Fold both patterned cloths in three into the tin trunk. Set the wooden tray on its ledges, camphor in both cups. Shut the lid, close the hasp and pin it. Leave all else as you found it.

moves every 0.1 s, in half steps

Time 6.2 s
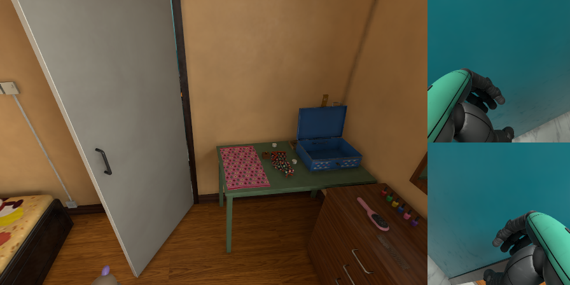C533 R460744714500600500540500408035t515522624i521572625m504572625r488572622l472575609e396720797 L518744730500600500486500599034t515478625i521428626m504428625r488428622l472425609e557718826

B500493499
B500488497
B500482496
B499476495
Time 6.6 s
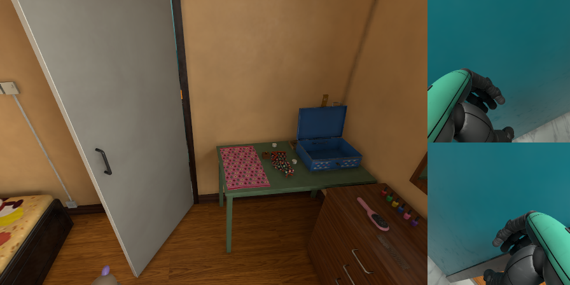C533 R454744713500600500539500408035t515522624i521572625m504572625r488572622l472575609e392720796 L512744728500600500487500599034t515478625i521428626m504428625r488428622l472425609e552718824

B499470494
B499465493
B500460492
B499455491
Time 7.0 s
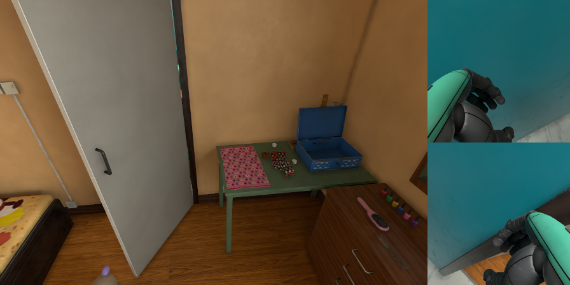C533 R437744709500600500537500407035t515522624i521572625m504572625r488572622l472575609e378720794 L495744724500600500489500599034t515478625i521428626m504428625r488428622l472425609e539718819

B499451490
B498448490
B498445489
B498442488
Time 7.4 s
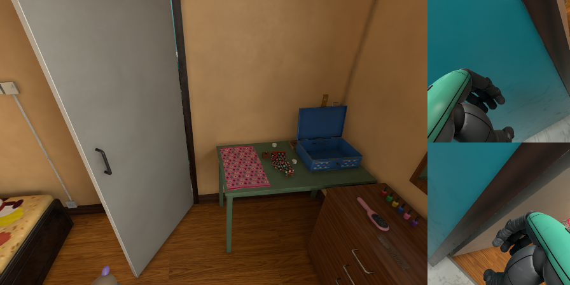C533 R412744706500600500534500406035t515522624i521572625m504572625r488572622l472575609e356720792 L471744718500600500493500600034t515478625i521428626m504428625r488428622l472425609e518718812

B499440488
B499439488
B498439488
B498439488
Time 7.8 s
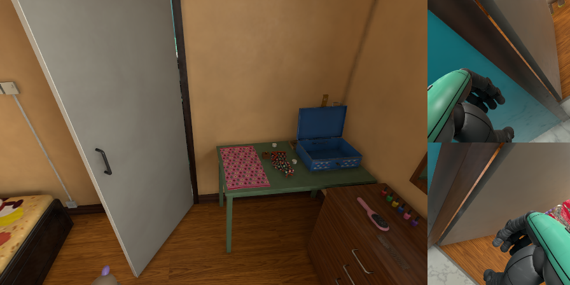C533 R387744702500600500531500405035t515522624i521572625m504572625r488572622l472575609e331720790 L446744713500600500496500600034t515478625i521428626m504428625r488428622l472425609e493718804

B498440488
B499441488
B498444489
B499446489
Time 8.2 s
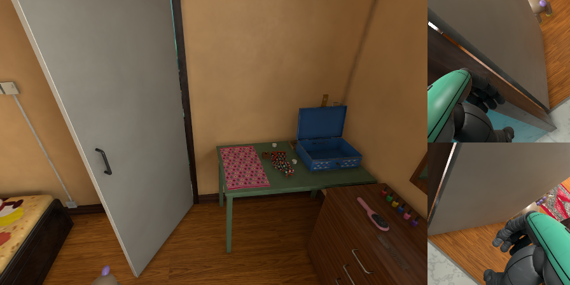C533 R356744699500600500528500404035t515522624i521572625m504572625r488572622l472575609e307720789 L416744707500600500499500600034t515478625i521428626m504428625r488428622l472425609e469718798

B499449490
B499453490
B498457491
B499462492
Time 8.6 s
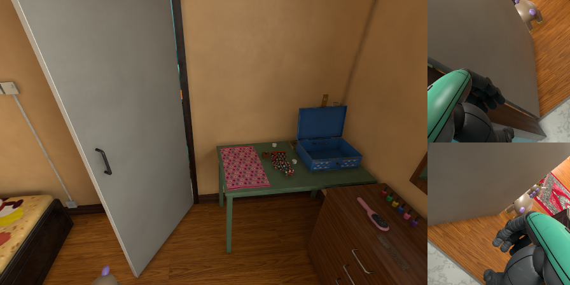C533 R335744697500600500525500403035t515522624i521572625m504572625r488572622l472575609e287720789 L394744704500600500502500600034t515478625i521428626m504428625r488428622l472425609e450718793

B499467494
B499472495
B500478496
B500484497
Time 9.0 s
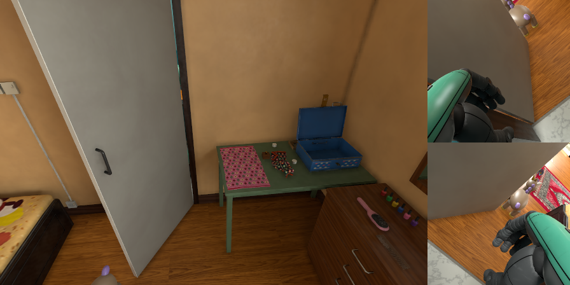C533 R322744697500600500524500403035t515522624i521572625m504572625r488572622l472575609e275720789 L382744703500600500504500600034t515478625i521428626m504428625r488428622l472425609e438718791

B500490498
B500495499
B505493501
B511483504
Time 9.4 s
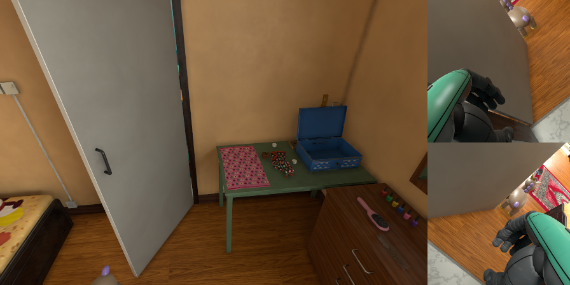C533 R320743696500600500524500403035t515522624i521572625m504572625r488572622l472575609e271720788 L380743702500600499504501600034t515478625i521428626m504428625r488428622l472425609e434718789

B519471507
B525461509
B531453510
B534448511
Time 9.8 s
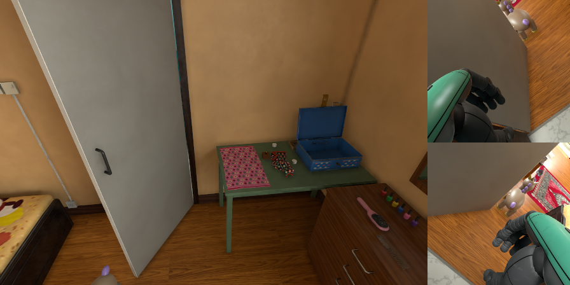C533 R308744684500600500526500403035t515522624i521572625m504572625r488572622l472575609e257720775 L368744692500600500501500600034t515478625i521428626m504428625r488428622l472425609e420718780

B535447512
B533448512
B530453511
B526460509
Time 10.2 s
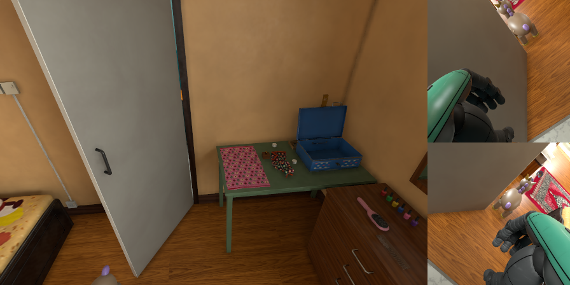C533 R290744665500600500529500404035t515522624i521572625m504572625r488572622l472575609e238720756 L349744674500600500498500600034t515478625i521428626m504428625r488428622l472425609e401718767

B520469507
B512480504
B506492502
B506498502
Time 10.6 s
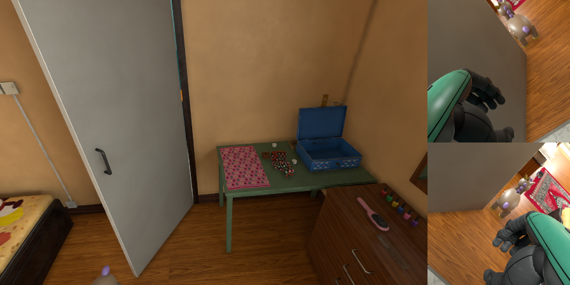C533 R285744659500600500530500405035t515522624i521572625m504572625r488572622l472575609e230720748 L344744669500600500497500600034t515478625i521428626m504428625r488428622l472425609e393718760

B512498503
B519496505
B527495507
B533493509
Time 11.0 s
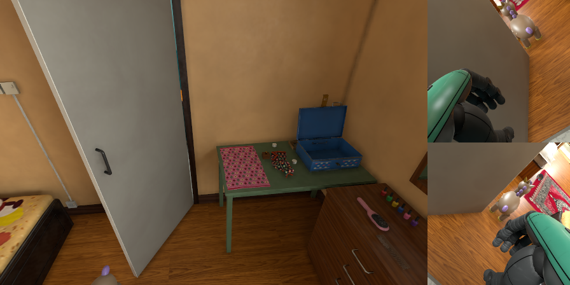C533 R287744650500600500532500405035t515522624i521572625m504572625r488572622l472575609e230720739 L346744661500600500495500600034t515478625i521428626m504428625r488428622l472425609e392718754

B538492510
B541492511
B544492512
B546491512
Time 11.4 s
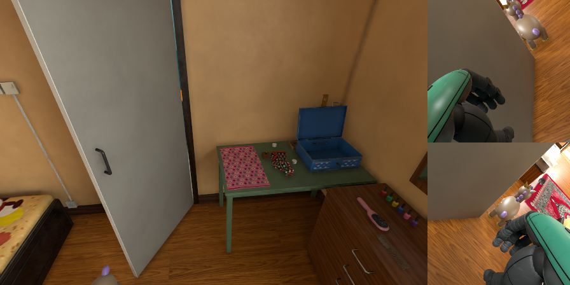C533 R290744631500600500535500406035t515522624i521572625m504572625r488572622l472575609e230720720 L349744645500600500492500600034t515478625i521428626m504428625r488428622l472425609e392718740

B546491512
B544491512
B541492511
B537492510
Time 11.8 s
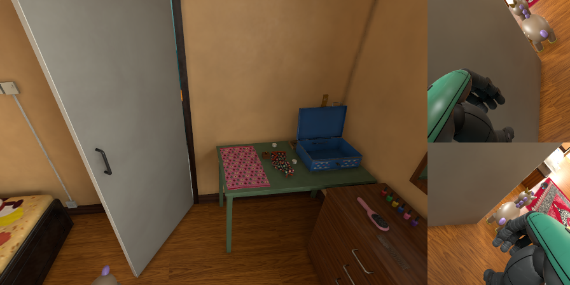C533 R293744614500600500538500407035t515522624i521572625m504572625r488572622l472575609e231720698 L352744629500600500489500599034t515478625i521428626m504428625r488428622l472425609e392718724

B532493509
B525495507
B518497504
B510498502
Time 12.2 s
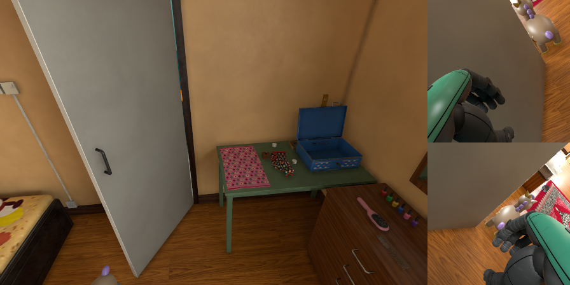C533 R296744602500600500540500408035t515522624i521572625m504572625r488572622l472575609e232720686 L354744618500600500487500599034t515478625i521428626m504428625r488428622l472425609e392718714

hold
hold
hold
hold
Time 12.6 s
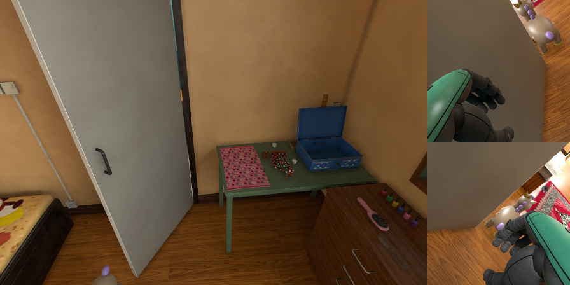C533 R296744602500600500540500408035t515522624i521572625m504572625r488572622l472575609e232720685 L354744618500600500487500599034t515478625i521428626m504428625r488428622l472425609e392718714

hold
hold
hold
hold
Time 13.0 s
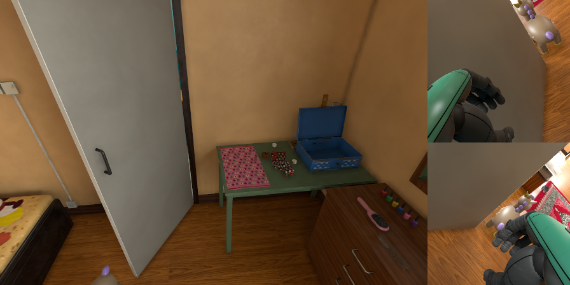C533 R296744602500600500540500408035t515522624i521572625m504572625r488572622l472575609e232720685 L354744618500600500487500599034t515478625i521428626m504428625r488428622l472425609e392718714

L501488488494498498500t500495500i500506500m500504501r500505500l500505500
L502474473487494494500t500489500i500512500m500510501r500511500l500511500
L502456457478490489500t500488500i500513500m500512500r500512500l500512500
L502444444470486487500t500495500i500507500m500506500r500506500l500505500
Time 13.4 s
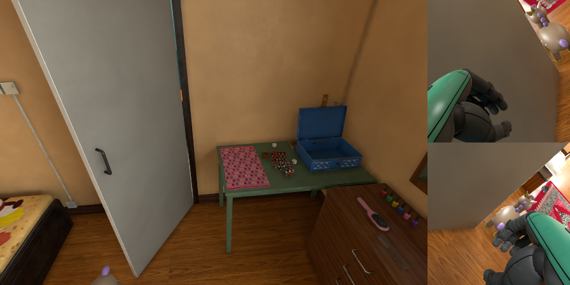C533 R296744602500600500540500408035t515522624i521572625m504572625r488572622l472575609e232720685 L355737611506599489482512598012t515467625i521441626m504439626r487439622l472437609e391719711

L504438437467486486500t500496500i500504500m500506500r500504500l500505500
L504440437467486486500t500496499i500504499m500502499
L503440438467486486500t501486495i500508497m500505498r500502500
L503440438467486486500t500498499i500501499m500502499
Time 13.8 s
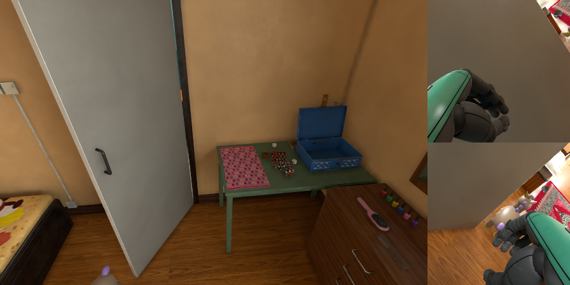C533 R296744602500600500540500408035t515522624i521572625m504572625r488572622l472575609e232720685 L356724597517593467474537589000t516459622i521447624m504443624r488442622l472440609e386721702

L502440436467486486500t500503502i500497501m500500501
L502440436467486486500t499505502m500499501
L502440436467486486500e484496449
L504440437467486486500e486492448
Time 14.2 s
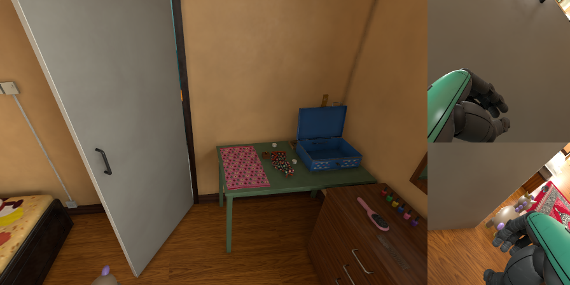C533 R296744602500600500540500408035t515522624i521572625m504572625r488572622l472575609e232720685 L357711583530580449471559575006t515464624i521443626m504443625r488442622l472440609e381721692

L504442437467486486500e489488445
L502442436467486486500e504478435
L503442434467486486500e518468424
L504442435467486486500e514462423
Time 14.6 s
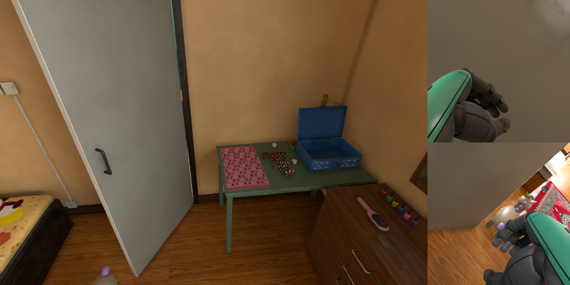C533 R296744602500600500540500408035t515522624i521572625m504572625r488572622l472575609e232720685 L358700571542565437471576558006t515464624i521443626m504443625r488442622l472440609e381717678

L504444435467486486500e497466432
L506446437468486487500e484470441
L512456445474490490500
L521470456483492493500
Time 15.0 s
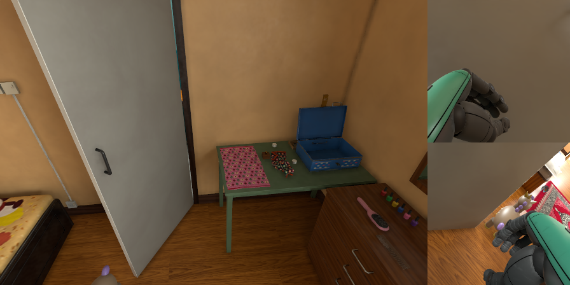C533 R296744602500600500540500408035t515522624i521572625m504572625r488572622l472575609e232720685 L360688558554546429473589537006t515464624i521443626m504443625r488442622l472440609e380710666

L530484467490496497500
L537494473496498499500
L543500475
L545500474500498500500
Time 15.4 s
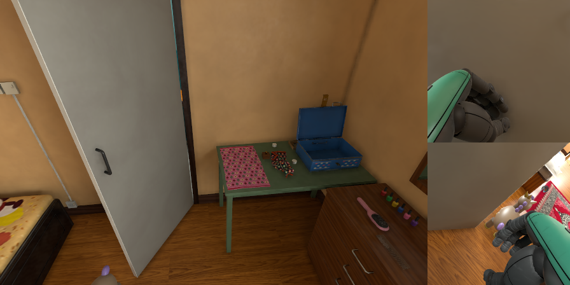C533 R296744602500600500540500408035t515522624i521572625m504572625r488572622l472575609e232720685 L368686551556542428474591533006t515464624i521443626m504443625r488446620l472440609e381708663

L548500472500496500500
L563504464502494501500l500499500
L574506459502494501500r499493503
L581508457501494502500m500498501r499491504l500497501
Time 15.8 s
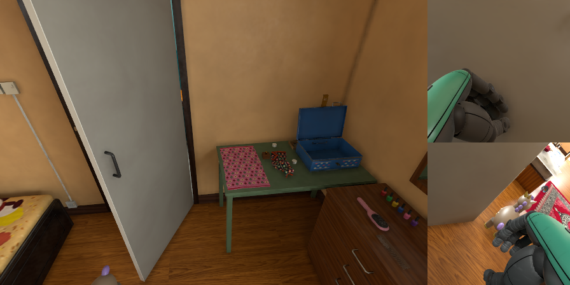C533 R295744602500600500540500408035t515522624i521572625m504572625r488572622l472575609e232720685 L376685546559541431474591532005t515464624i521443626m504443625r488448619l473442608e382705660

L585506458501494502500r498490504l499497501
L585506460499494502500r498490504l499497501
L583502464500492500500r499491503e522472483
L580500469500492500500
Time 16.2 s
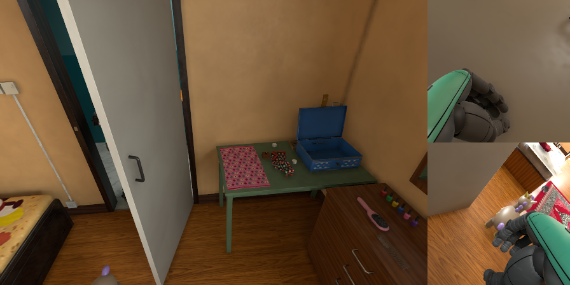C533 R296744602500600500540500408035t515522624i521572625m504572625r488572622l472575609e232720685 L395686537563542435471591530006t515464624i521443626m504442626r487439622l473439610e386700657

L580498475500494500500l500501500
L578500477500494500500
L579498479500492500500r500500501
L580500484500492500500r500500501
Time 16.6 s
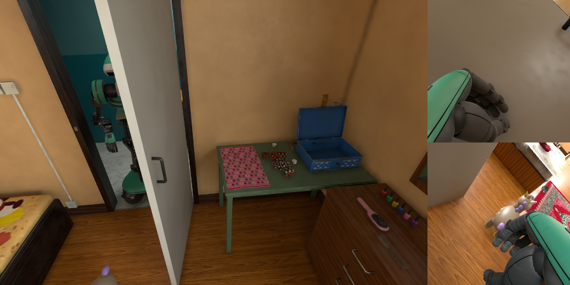C533 R296744602500600500540500408035t515522624i521572625m504572625r488572622l472575609e232720685 L411686532567542438469591528006t515464624i521443626m504442626r487439623l473440610e388695653

L577500487500494500500r500500501
L574502488500494500500r499500500
L567502490500494500500r500500499
L560500495502494501500l499499500
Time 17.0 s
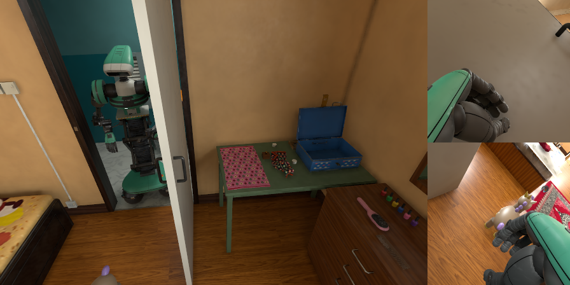C533 R296744602500600500540500408035t515522624i521572625m504572625r488572622l472575609e232720685 L426686530570542442468591527006t515464624i521443626m504442626r487440622l473441609e390690651

L549500498r500501499
L540498499499498502500r500502500
L534498499r500502500
L531498501500496500500
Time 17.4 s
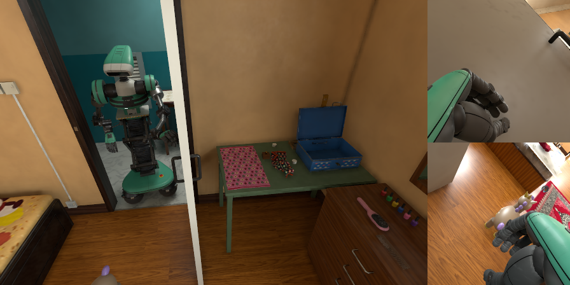C533 R296744602500600500540500408035t515522624i521572625m504572625r488572622l472575609e232720685 L435686530570542443467591527006t515464624i521443626m504442626r487442622l472440609e392687650

L525500501
L516500501
hold
L502498501
